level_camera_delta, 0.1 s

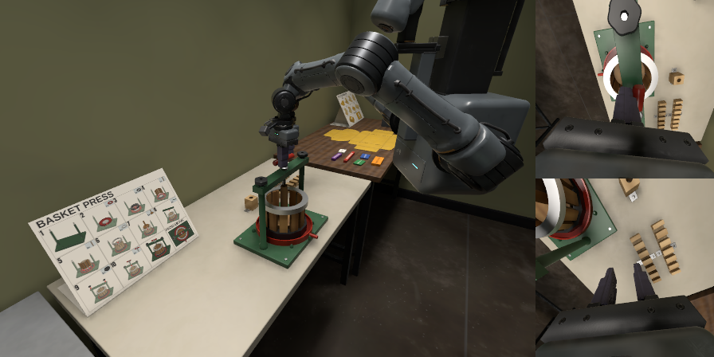R 79 413 1130, 0 100 -1, -59 0 81, 32. L 44 350 840, 0 100 0, -60 0 80, 0. Base. Camera 664, -1 44 90, 100 2 0

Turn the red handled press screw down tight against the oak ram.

R500500500 L478500512499492500500 B500500500
